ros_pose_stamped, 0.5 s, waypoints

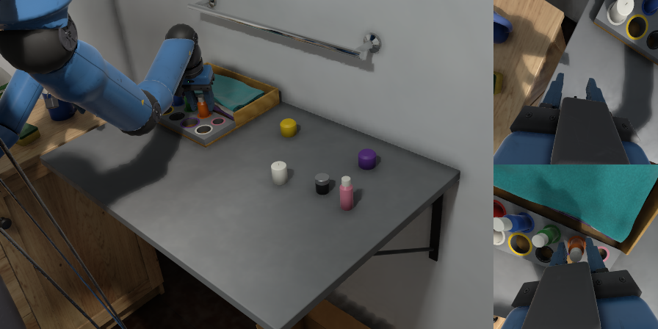R 623 79 59, 23 12 -97, 47 -88 0, 38. L 410 290 92, 36 8 -93, 22 -98 0, 46. Base. Camera -323 -1035 846, 57 59 -57, 65 -75 -12
right_pose: {position: {x: 0.6232, y: 0.0789, z: 0.0590}, orientation: {x: -0.961, y: -0.243, z: -0.127, w: 0.031}}
right_gripper: {position: 0.0384}
left_pose: {position: {x: 0.4103, y: 0.2897, z: 0.0921}, orientation: {x: -0.976, y: -0.109, z: -0.188, w: 0.021}}
left_gripper: {position: 0.0456}
base: {forward: 0.0000, left: 0.0000, turn_left: 0.000}

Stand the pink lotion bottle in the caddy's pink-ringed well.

right_pose: {position: {x: 0.6160, y: 0.0622, z: 0.1061}, orientation: {x: -0.965, y: -0.228, z: -0.127, w: 0.029}}
left_pose: {position: {x: 0.4100, y: 0.2895, z: 0.0922}, orientation: {x: -0.976, y: -0.109, z: -0.188, w: 0.021}}
base: {forward: 0.0001, left: 0.0002, turn_left: 0.000}
